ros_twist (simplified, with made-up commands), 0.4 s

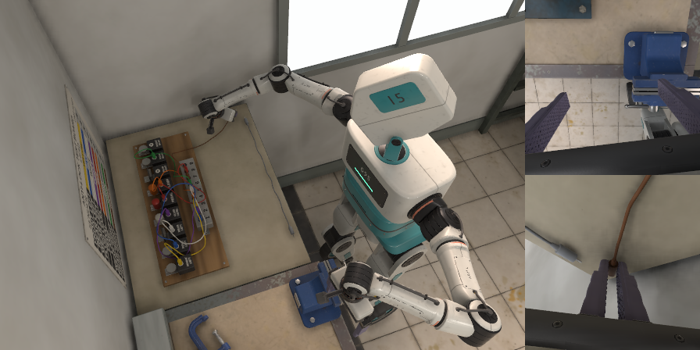R 303 -692 26, -51 -37 -78, 58 -81 1, 13. L 399 300 281, 0 0 -100, 0 -100 0, 128. Base. Camera 742 540 1576, -22 -48 -85, -89 45 -2

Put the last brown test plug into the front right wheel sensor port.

right_twist: {linear: {x: 0.053, y: 0.017, z: 0.212}, angular: {x: 0.12, y: -0.53, z: -0.19}}
right_gripper: {position: 0.000}
left_twist: {linear: {x: 0.000, y: 0.000, z: 0.000}, angular: {x: 0.00, y: 0.00, z: 0.00}}
left_gripper: {position: 0.128}
cmd_vel: {linear: {x: 0.000, y: 0.000}, angular: {z: 0.000}}
